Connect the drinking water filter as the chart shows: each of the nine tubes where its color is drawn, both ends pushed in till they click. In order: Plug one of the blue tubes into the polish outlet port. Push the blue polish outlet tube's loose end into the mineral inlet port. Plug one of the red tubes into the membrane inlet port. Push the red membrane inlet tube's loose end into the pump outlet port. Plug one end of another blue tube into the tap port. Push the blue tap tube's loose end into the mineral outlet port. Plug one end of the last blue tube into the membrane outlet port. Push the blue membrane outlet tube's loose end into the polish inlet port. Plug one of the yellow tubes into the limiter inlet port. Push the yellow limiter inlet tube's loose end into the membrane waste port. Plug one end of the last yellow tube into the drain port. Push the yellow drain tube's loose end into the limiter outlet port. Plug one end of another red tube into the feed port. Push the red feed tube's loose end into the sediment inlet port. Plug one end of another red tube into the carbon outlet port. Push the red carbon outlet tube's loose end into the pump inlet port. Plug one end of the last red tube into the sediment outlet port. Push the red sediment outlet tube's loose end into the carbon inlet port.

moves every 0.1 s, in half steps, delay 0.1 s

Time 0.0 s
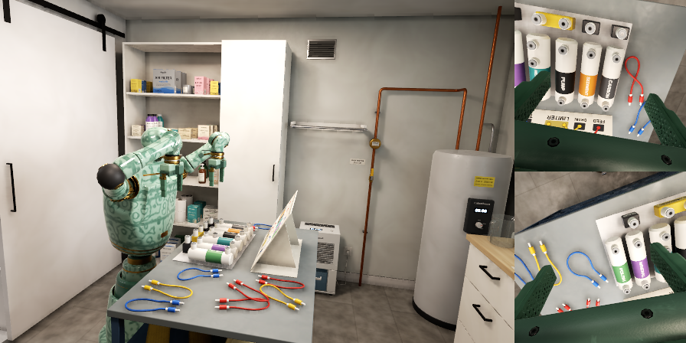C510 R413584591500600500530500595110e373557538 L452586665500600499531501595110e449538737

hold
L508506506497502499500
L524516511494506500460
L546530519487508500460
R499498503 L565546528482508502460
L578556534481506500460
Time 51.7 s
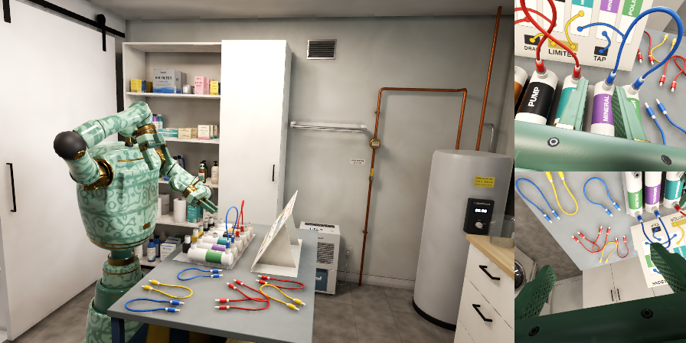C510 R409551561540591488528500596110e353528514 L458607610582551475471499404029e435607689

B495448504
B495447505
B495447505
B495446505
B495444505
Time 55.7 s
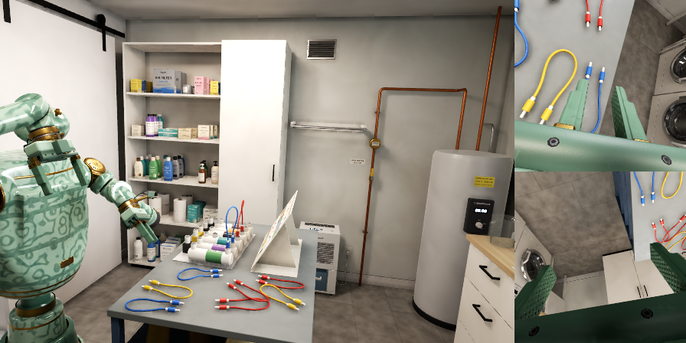C510 R377551464541591491522500598110e323528411 L416608520563572470497463407029e388613593

L492496509483480526500e524468516
L494496508484480528500e531456524
L495498506486478528500e528454523
L495498506486478528500
L497496505485476526500
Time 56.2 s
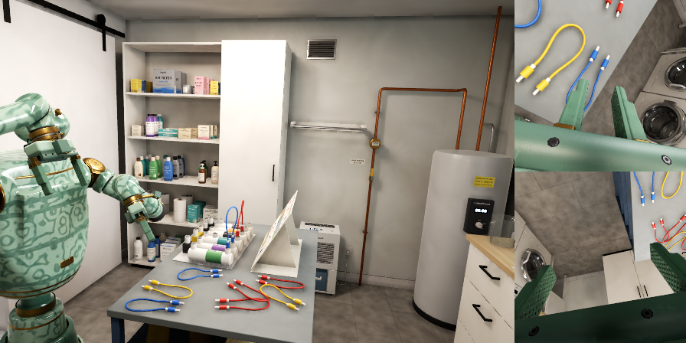C510 R377551464541591491522500598110e323528411 L415607522552580470522453414029e393605597

L499498503487474525500
L501496502487474525500
L500498500487474525500
L500498500488474523500
L502498499488472523500
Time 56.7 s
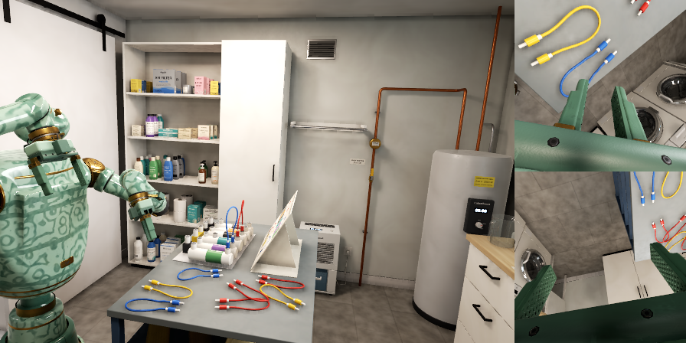C510 R377551464541591491522500598110e323528411 L415607522539587470552452429029e396600599

L503498497488472523500
L503498497490470522500
L505498496490470520500e505490496
L505500494490470520500
L505502494491470519500
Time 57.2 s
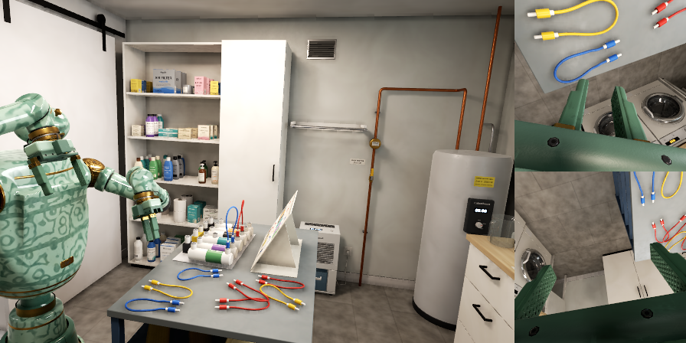C510 R377551464541591491522500598110e323528411 L416607521528591470579460454029e399595599

L506500494491468518500
L508502491491468518500
L508504491493468517500e501498489
L509504489492466515500
L509504489492466513500
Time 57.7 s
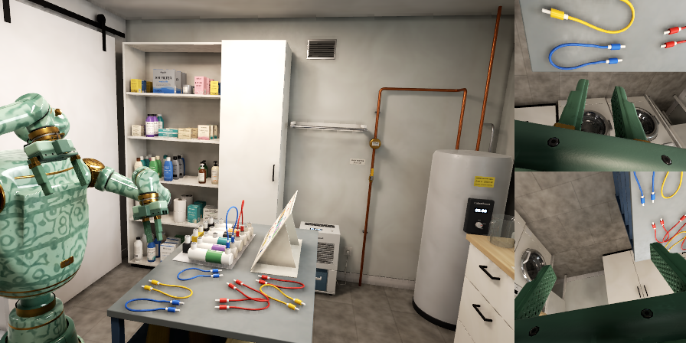C510 R377551464541591491522500598110e323528411 L418607519523593471595472483029e399593597

L511506488492466513500
L511508488493466513500
L512510486493464511500
L512510486494464508500
L512512484494464508500
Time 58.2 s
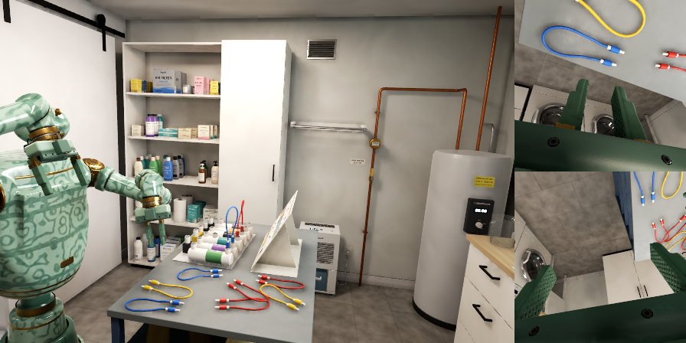C510 R377551464541591491522500598110e323528411 L422610515522593472597482516029e400592595

L512514484494464508500e498506482
L512516484494464506500e496510480
L514518483494462506500e496508480
L513518481495462504500
L513522481494464502500
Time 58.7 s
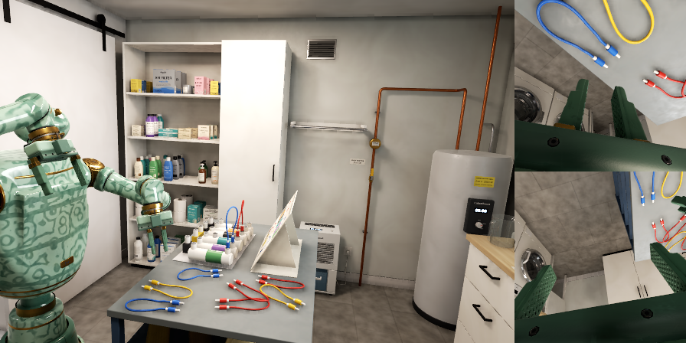C510 R377551464541591491522500598110e323528411 L425615510525594475586490549029e399593589

L513522481494464500500
L512526479494462500500
L512528479496462499500
L510530480495464497500
L510530480494464495500e484528469
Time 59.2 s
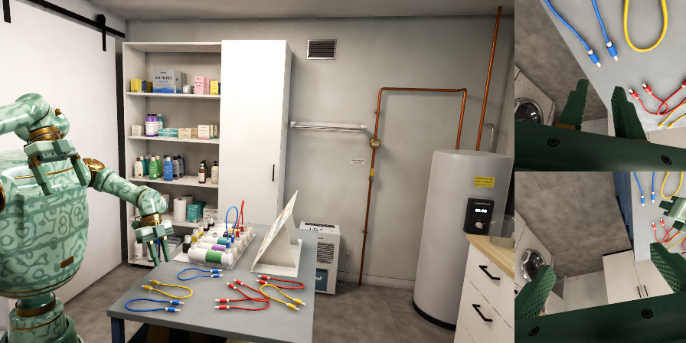C510 R377551464541591491522500598110e323528411 L429622505532593481565493576029e398595583

L509532481494464495500e481530466
L508536479494464495500
L508538479494464494500
L507538481493464492500
L505538482493464492500
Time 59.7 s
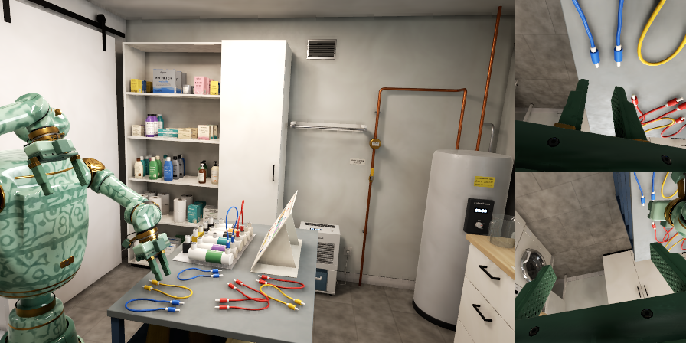C510 R377551464541591491522500598110e323528411 L431631500541590487539495592029e394600576

L503538484493464492500
L502536487493466490500
L501530489493476492500
L500524492494486494500
L499514496497494497500
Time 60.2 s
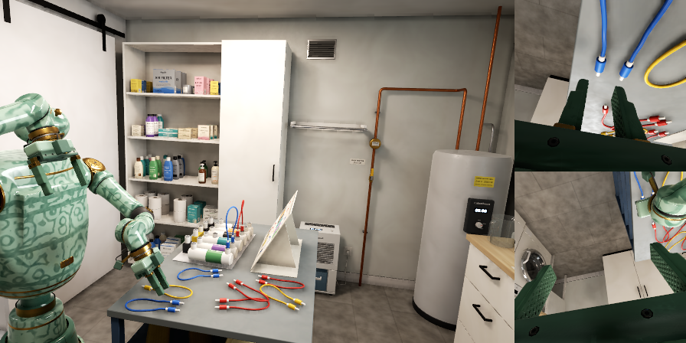C510 R377551464541591491522500598110e323528411 L432641496550586495511500599029e389605569

L500504500499498498500
hold
hold
L506512500
L515528500501498502500
L520542498
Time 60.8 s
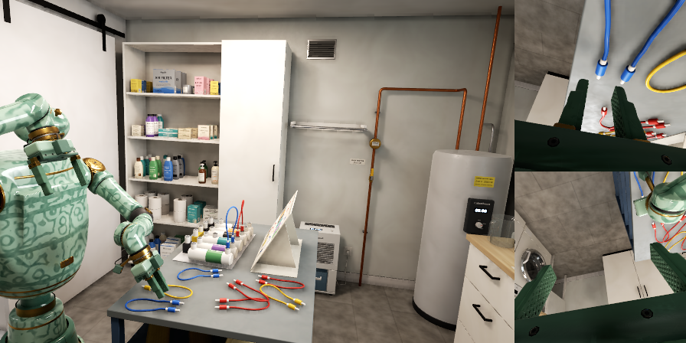C510 R377551464541591491522500598110e323528411 L433642496551586495510500600029e389605569

L522548497
L516546499498500501500
L508538500
L502526499
L500516500
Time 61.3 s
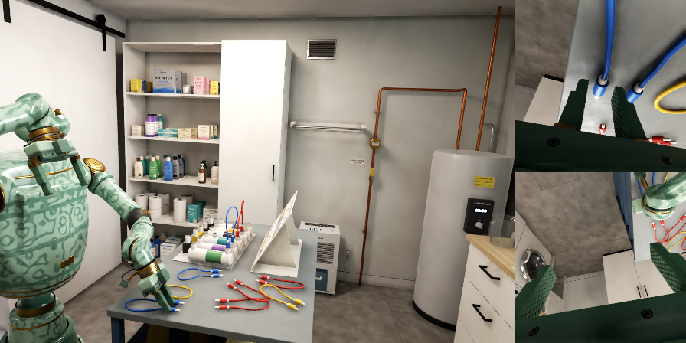C510 R377551464541591491522500598110e323528411 L438654495550587496509500600029e387606567

hold
hold
hold
hold
L498506501501500502471
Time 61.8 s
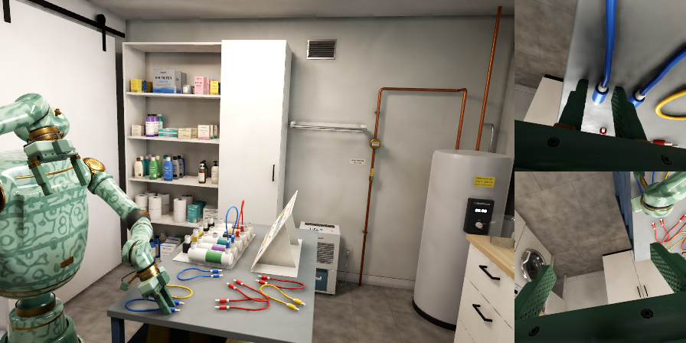C510 R377551464541591491522500598110e323528411 L438655495550586495509500600029e387607566

hold
hold
L501506502
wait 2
L499488503497506499500
L499472504497514499500
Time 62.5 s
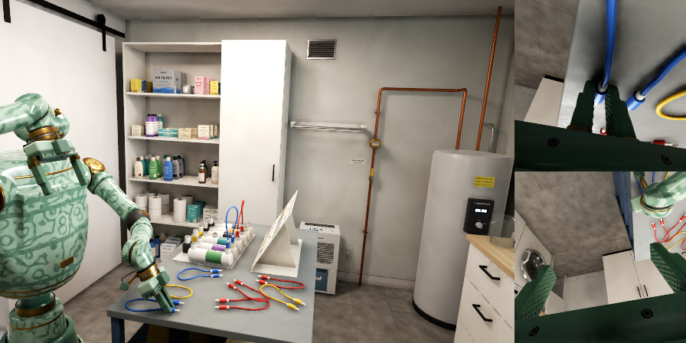C510 R377551464541591491522500598110e323528411 L438655495550587495509500600014e387607567

L498458507495524497500e521492542
L494454508494532495500e523490554
L492456513496538495500
L490458520501538496500
L488464529504538499500
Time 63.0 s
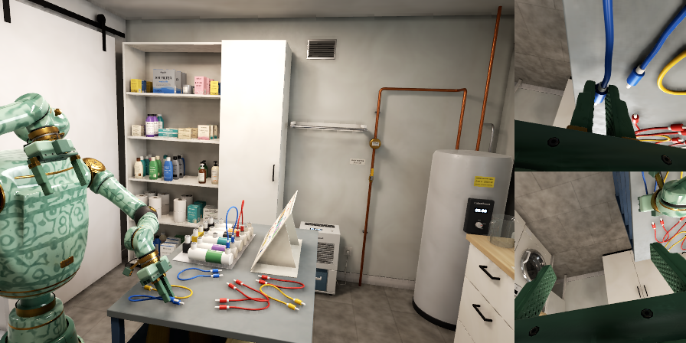C510 R377551464541591491522500598110e323528411 L437646497550584481532503595014e391606578

L485468534506540500500
L483474541508538500500
L482478550513538500500
L481484558515536502500
L479490565518536503500
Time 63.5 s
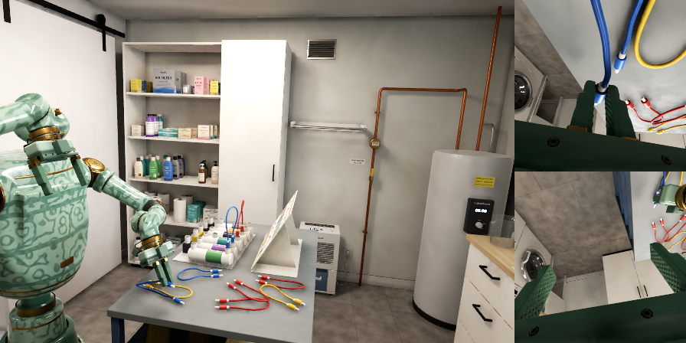C510 R377551464541591491522500598110e323528411 L433638507543585470562497578014e395603594

L478496570521534502500
L478500576523534501500
L480504582526532502500
L480506584528528502500
L480506584530528501500
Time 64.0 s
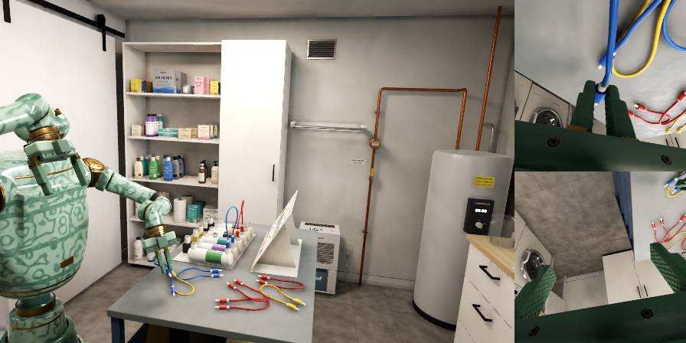C510 R377551464541591491522500598110e323528411 L427637526533591474583485553014e395598610

L482506583531526499500
L485506580531526499500
L489504579533524498500
L490504576533524498500
L492502574532524496500
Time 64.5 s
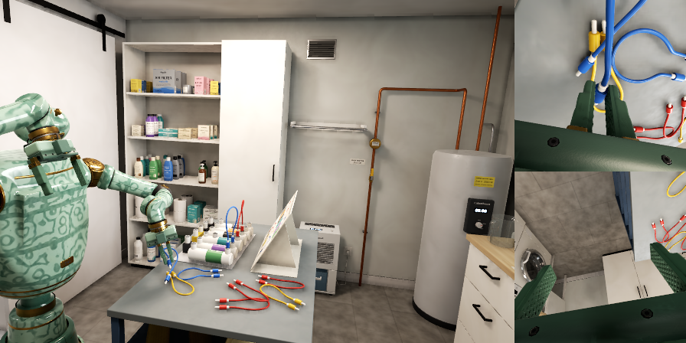C510 R377551464541591491522500598110e323528411 L423639549531595494593471523014e393592624

L494500573532524496500
L493498571532522496500
L496496568534522496500
L498494566534522496500
L499490565535522497500
